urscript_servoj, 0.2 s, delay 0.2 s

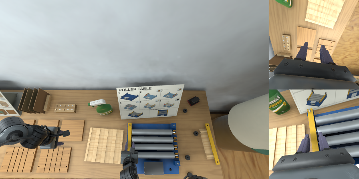R joints 0 5 -100 72 73 -47 -144, 190 31 95, 64 0 -77, -1 -100 -1, 32. L joints 74 84 -120 126 -52 -27 -147, 229 391 263, -1 1 -100, -100 0 1, 43. Torso joints 753. Base. Head 0 69. Camera 216 0 1011, 36 0 -93, 0 -100 0
servoj([-0.0062, 0.0943, -1.7448, 1.2589, 1.2795, -0.8241, -2.5171]) # right
rq_move(168) # right
servoj([1.2930, 1.4735, -2.0968, 2.2060, -0.8992, -0.4687, -2.5606]) # left
rq_move(139) # left
set_torso([0.753])
set_base([0.000, 0.000, 0.0000])
set_head([0.0010, 1.1983])

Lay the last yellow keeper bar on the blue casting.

servoj([-0.0169, 0.3307, -1.7247, 1.5267, 1.3159, -0.7746, -2.5889]) # right
rq_move(159) # right
servoj([1.2917, 1.4715, -2.0976, 2.2037, -0.8966, -0.4693, -2.5615]) # left
set_torso([0.754])
